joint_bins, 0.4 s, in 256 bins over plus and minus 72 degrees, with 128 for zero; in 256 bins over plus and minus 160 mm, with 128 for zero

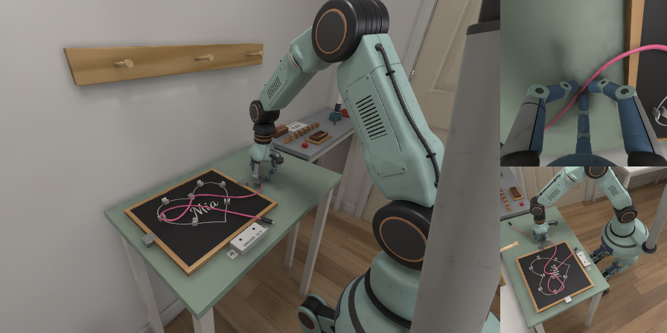R joints 17 20 105 5 44 -68, 435 -136 797, -1 1 -100, 68 74 0, 18, tips 0 -18 145, 14 8 144, -14 8 145. Torso joints 129. Base. Camera -10 448 1271, 56 -66 -50, -75 -66 3

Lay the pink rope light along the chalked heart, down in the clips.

128 129 128 127 128 129 45 128 128 128 128 128 128 128 128 128 128 128 128 128
